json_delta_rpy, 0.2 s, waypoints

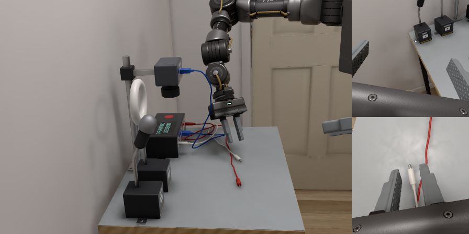R 465 -242 77, 2 53 -85, 100 -5 -1, 27. L 524 219 281, 71 -66 -25, -69 -59 -42, 110. Camera 1039 743 578, -34 -87 -35, -92 38 -7

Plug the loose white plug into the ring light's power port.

{"right": {"position": {"x": -7.4, "y": -1.5, "z": -14.2}, "rotation": {"roll": 0.2, "pitch": -0.4, "yaw": 1.9}}, "left": {"position": {"x": -0.8, "y": 0.0, "z": 0.2}, "rotation": {"roll": -0.1, "pitch": -0.1, "yaw": 0.0}}}
